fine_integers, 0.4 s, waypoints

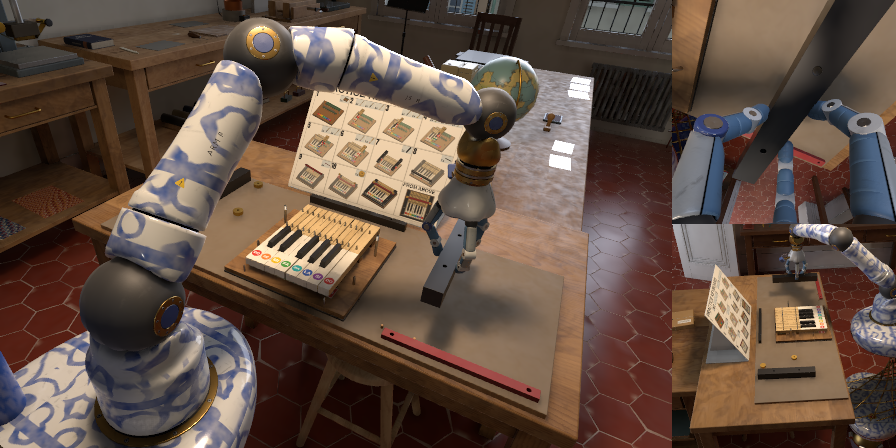R 477 -285 134, 1 0 -100, 1 -100 0, 45, tips 0 -25 148, 29 18 147, -28 18 147. Base. Camera -172 -371 585, 75 37 -55, 47 -88 5
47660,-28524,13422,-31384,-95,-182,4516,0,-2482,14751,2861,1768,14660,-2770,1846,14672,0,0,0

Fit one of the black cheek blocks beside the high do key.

46815,-12653,12274,-31362,-102,2,3104,0,-120,13644,1991,37,14121,-2026,184,14212,0,14,1
